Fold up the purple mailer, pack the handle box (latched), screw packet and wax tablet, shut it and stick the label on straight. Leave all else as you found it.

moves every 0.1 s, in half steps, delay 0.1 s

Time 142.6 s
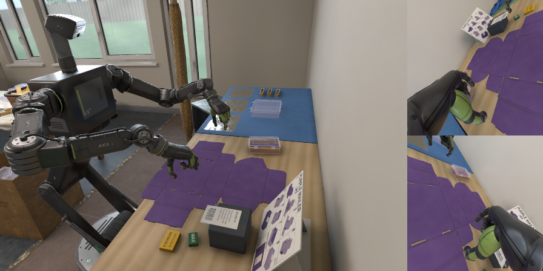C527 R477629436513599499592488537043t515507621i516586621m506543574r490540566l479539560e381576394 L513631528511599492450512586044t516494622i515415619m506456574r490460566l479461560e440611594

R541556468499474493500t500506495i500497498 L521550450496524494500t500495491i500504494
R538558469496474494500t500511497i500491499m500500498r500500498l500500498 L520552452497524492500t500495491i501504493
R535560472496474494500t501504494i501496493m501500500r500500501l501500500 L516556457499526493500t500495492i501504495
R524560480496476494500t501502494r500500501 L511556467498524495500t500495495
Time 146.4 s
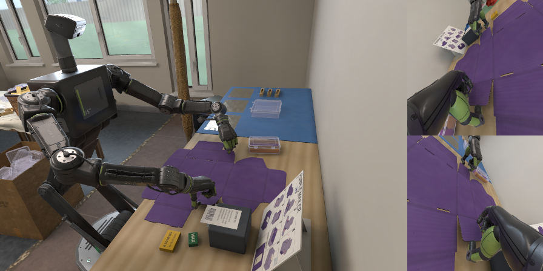C527 R492654429521598502570484569028t515517607i516576608m506543574r490540566l479539560e394594408 L519655510515598486487516598029t516484608i516424607m506456574r490460566l479461560e444612573

R508464539t502503499i500499500 L484464462t502497499
R512470545503500499500 L482470457496500500500i500501500
R513478548506500496500t501500500e510490507 L481476454491500500500t501500500i501503500
R511486549512500488500t501504500i501495499m500500499r500500499l500500499 L481486456486498498500t501495499i501504499m500500499r500500499l500500499
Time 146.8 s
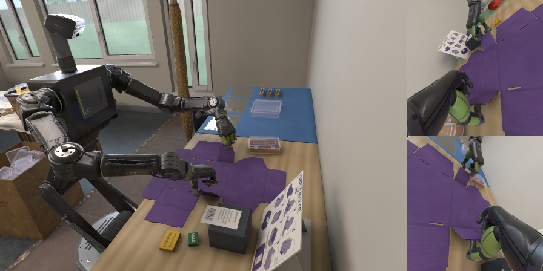C527 R494646435521598503570483569025t515519606i516575608m506543574r490540566l479539560e395591408 L516646503516598485487517598026t516481606i516424607m506456574r490460566l479461560e445611572

R509494548517502482500t501509499i501490497m500500497r500500497l500500497 L479494455478498496500t501490498i501509497m500500497r500500497l501500497
R507506547519502478500t502515497i502486495 L478506457472498494500t502484496i502514495
R509516544519502478500t502514496i502487494m500500497r500500497l501500497 L479516460470498493500t501486497i502513496m500500497r500500497l501499497
R507520538519504478500t502512497i502489496m500500497r500500497l501501497 L481520465472498494500t502488497i502511497m500500497r500500497l501499497
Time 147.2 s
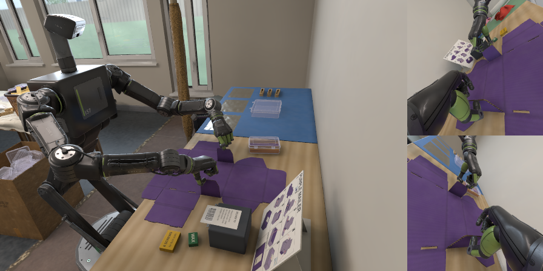C527 R497643445533594513568467566011t516529604i518565605m506543572r490540564l479539557e394594408 L512643493518594471487532594011t517471604i518434604m506456572r490460564l479461557e441616571

R504522535519504478500i501494499m500500497r500500497 L483522470472496494500t501492499i501507499m500500497r500500497
R501526531515504481500t501504500i500497501m500500497r500500497l500500498 L485526475476496495500t501497500i500503501m500500497r500500497l500500498
R502528525511504485500t499487506i498509506m500500502r500501504l500499504 L485530480482498496500t499513505i498490506m500499503r500499504l500501505
R502526519t499483507i498510506l500499505 L488528483490498498500t499518506
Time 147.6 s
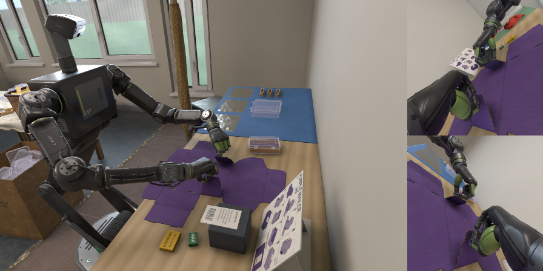C527 R499648453547585523563449559000t518541601i520555602m506543568r490540560l479540554e390607413 L509648486523585453486550585000t518459601i520445602m506456568r490460560l479460554e434624568

R502524514503500499500t499483505m500500503 L493524486t499517506
R502512510t500489502m500500502r500500502 L497512492t499511503m500500502r500500502
R498496504t500493501i500502500m500500504 L498496499t500507501i500498500m500501503
R495456497496498505500t500496500m500500503 L497456507505502503500t500504500m500501502
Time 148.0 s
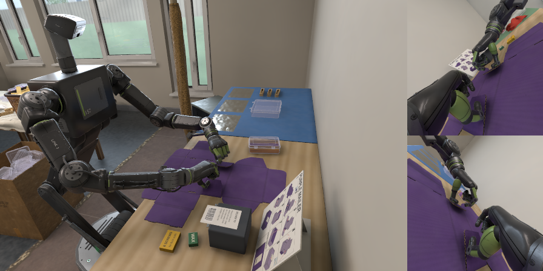C527 R500653456549583526562446557016t517523607i518565608m506543571r490541565l479539559e390612417 L508654483524583450486554583017t517477608i518434608m506455572r490459565l479461560e432626565

R488420492493496510500i500503500e513422449 L495422515513504506500i500498500
R464418481492496514500t500501499e492414435 L483418536515504507500t500499500
R436442471493496515500t500504499i499502500e468430435 L468440560515504507500t500496499i499498500
R418466467493496515500t500504499e452448441 L457466575515504507500t500495499
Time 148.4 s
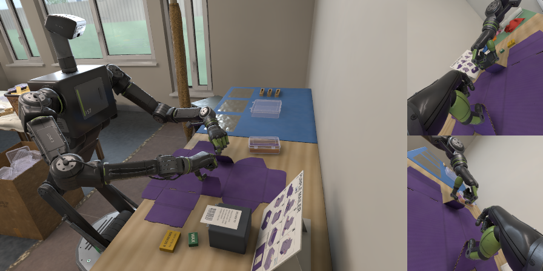C527 R496641454543587523564452561021t517520607i518568608m506543574r490540566l479539559e390599407 L507641487520587456486547587022t517481608i518432608m506456574r490459566l479461560e435623571

R412482466493496515500i500502500 L452484581515506507500t500497499i500498500
R410494465493494515500i500502500 L451494583515506507500i500498500e485494577
R411498468492494516500t500499500i500503500 L449498582514504508500t500501500i500498500
R409506478492496516500 L443506577514504508500
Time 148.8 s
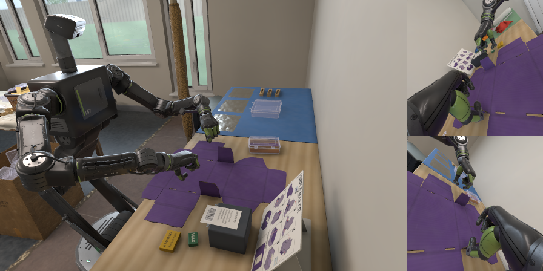C527 R477637446533592519566462565018t517524606i517570608m506543574r490540566l479539559e377589395 L496637504515593465487537592018t517476607i517430608m506456574r490459566l479461560e432622588

R406514485492496514500t499497500i499502500 L435514569515506507500t499503500i499498500
R406522494492494514500e448478478 L430524560515506507500
R409528502493494515500t500497500i500502500 L428530555514504508500t499503500i499497500
R412534506493494515500t500498500 L426536552514504508500i500498500
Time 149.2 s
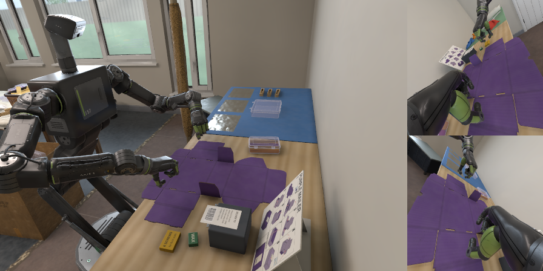C527 R457640442522596514568474569022t516521606i517572608m506543574r490540566l479539559e364584389 L483640520509596475488526596022t516479607i517428608m506456574r490459566l479461560e425621603

R418542506492496516500t500498500i500502500 L430542547515506507500t500502500i500498500
R443548505494496513500 L452548533513506506500
R466554502495496511500 L473554521512504508500i500499500
R487546500496498509500 L490546508508502506500
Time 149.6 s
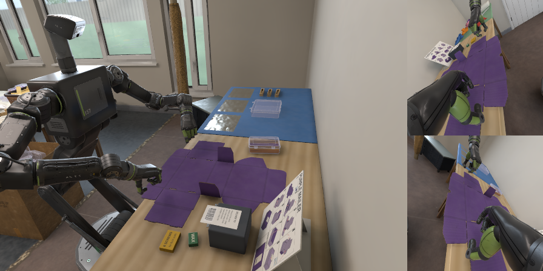C527 R440649443512599510568485572025t516519606i517575608m506543574r490540566l479539559e356584387 L468650530504599485491515598025t516481607i516425608m506456574r490459566l479461560e416621613

R496532500497498505500 L497532501505502503500
R499514502 L498516499
hold
hold
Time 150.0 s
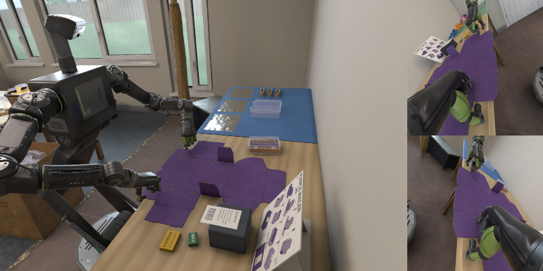C527 R438657443507599508567489573025t516519606i517575608m506543574r490540566l479539559e358586388 L467657531501599490492511599026t516481607i516425608m506456574r490459566l479461560e415622612

hold
hold
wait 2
R497496501
hold
